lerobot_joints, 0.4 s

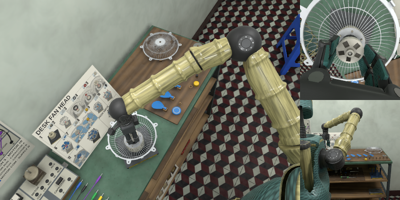R joints 127 13 58 97 -54 -68 2, 706 85 162, 0 0 -100, 89 -45 0, 58. Torso joints 560. Base. Camera 247 274 1201, 43 -30 -85, -71 -70 -11
{"j1.pos": 127.3, "j2.pos": 13.5, "j3.pos": 57.5, "j4.pos": 96.6, "j5.pos": -53.7, "j6.pos": -68.3, "j7.pos": 2.1, "grip.pos": 51, "t1.pos": 560.1, "forward.pos": 0.0, "left.pos": 0.0, "turn_left.pos": 0.0}

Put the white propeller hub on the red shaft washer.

{"j1.pos": 126.9, "j2.pos": 13.4, "j3.pos": 57.2, "j4.pos": 97.0, "j5.pos": -54.2, "j6.pos": -67.6, "j7.pos": 2.4, "grip.pos": 43, "t1.pos": 560.2, "forward.pos": 0.0, "left.pos": 0.0, "turn_left.pos": 0.0}
